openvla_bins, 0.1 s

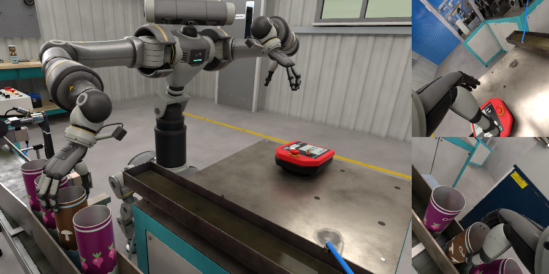R -283 129 561, -2 94 35, -47 30 -83, 61, tips 13 3 104, 18 75 105, 3 77 105, -10 76 102, -23 78 91. L 245 -171 883, -2 93 35, -74 -25 62, 81, tips 13 10 103, 18 -89 104, 3 -90 105, -11 -90 102, -24 -88 86. Camera 530, 2 -93 -35

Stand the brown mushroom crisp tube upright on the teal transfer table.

128 128 128 128 128 128 142 128 126 128 128 130 128 128 130 128 128 127 128 127 126 128 128 128 128 128 128 128 255 128 128 128 128 128 128 128 128 128 128 128 128 128 128 128
